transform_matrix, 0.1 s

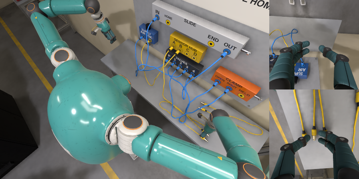R 359 -429 800, 2 -5 -100, 100 -3 2, 21, tips 0 -19 145, 12 19 146, -12 19 146. L 341 328 1058, 13 0 -99, 0 100 0, 25, tips 0 22 145, 12 -20 146, -12 -21 146. Base. Camera 11 -368 1675, 26 44 -86, 72 -68 -13
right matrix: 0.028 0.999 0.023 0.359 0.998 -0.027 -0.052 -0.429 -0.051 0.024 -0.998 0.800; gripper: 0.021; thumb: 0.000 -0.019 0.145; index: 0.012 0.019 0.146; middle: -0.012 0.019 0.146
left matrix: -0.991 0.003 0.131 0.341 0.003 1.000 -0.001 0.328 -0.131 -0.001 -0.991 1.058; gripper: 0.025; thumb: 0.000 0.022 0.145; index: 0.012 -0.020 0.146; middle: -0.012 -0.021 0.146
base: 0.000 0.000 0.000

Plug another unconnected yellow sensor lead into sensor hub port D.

right matrix: 0.071 0.997 0.021 0.360 0.996 -0.070 -0.053 -0.426 -0.051 0.024 -0.998 0.784; gripper: 0.011; thumb: 0.000 -0.011 0.142; index: 0.012 0.012 0.144; middle: -0.012 0.012 0.144
left matrix: -0.991 0.003 0.131 0.341 0.003 1.000 -0.002 0.328 -0.131 -0.001 -0.991 1.058; thumb: 0.000 0.021 0.145
